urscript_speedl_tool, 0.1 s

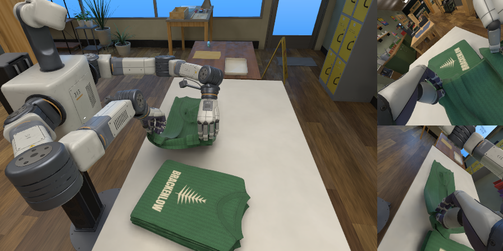R -164 534 678, 0 100 -1, 39 1 92, 0, tips 15 45 122, 21 59 126, 4 58 124, -12 53 122, -28 55 109. L 38 536 648, -1 100 -6, 15 6 99, 1, tips 16 -41 123, 20 -58 126, 5 -57 125, -13 -52 122, -28 -53 109. Base. Camera 711, -2 60 80, 100 3 0

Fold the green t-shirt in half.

speedl(in_tool([-0.010, -0.034, -0.068, -0.01, 0.05, 0.02]), a=5) # right
rq_move(255) # right
set_thumb([0.000, 0.000, 0.000]) # right
set_index([0.000, 0.000, 0.000]) # right
set_middle([0.000, 0.000, 0.000]) # right
set_ring([0.000, 0.000, 0.000]) # right
set_little([0.000, 0.000, 0.000]) # right
speedl(in_tool([-0.003, -0.038, -0.067, 0.06, 0.00, 0.00]), a=5) # left
rq_move(255) # left
set_thumb([0.000, 0.000, 0.000]) # left
set_index([0.000, 0.000, 0.000]) # left
set_middle([0.000, 0.000, 0.000]) # left
set_ring([0.000, 0.000, 0.000]) # left
set_little([0.000, 0.000, 0.000]) # left
set_base([0.000, 0.000, 0.00])
